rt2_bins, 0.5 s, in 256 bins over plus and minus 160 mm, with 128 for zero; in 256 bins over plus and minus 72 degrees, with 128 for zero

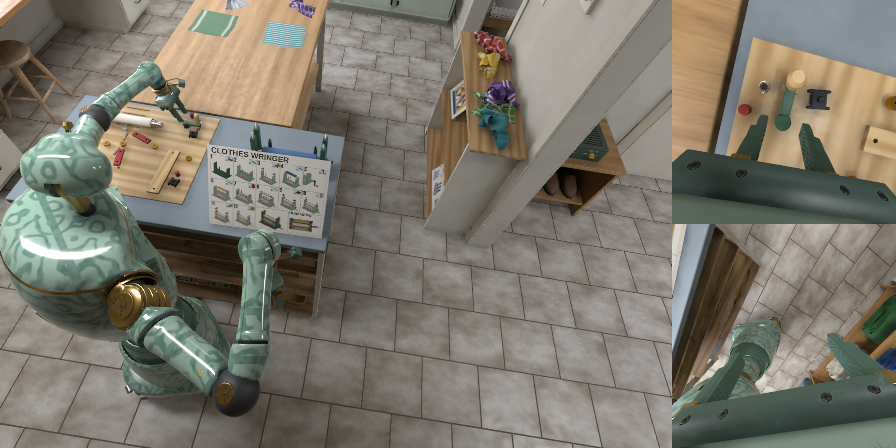R 341 -332 273, 0 0 -100, 0 -100 0, 110. L 487 620 72, 26 -22 -94, -68 -73 -1, 42. Base. Camera 185 -713 1219, 38 39 -84, 80 -60 9

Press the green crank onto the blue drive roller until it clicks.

0 128 128 128 128 128 128 0 128 128 97 127 128 127 157 128 128 128
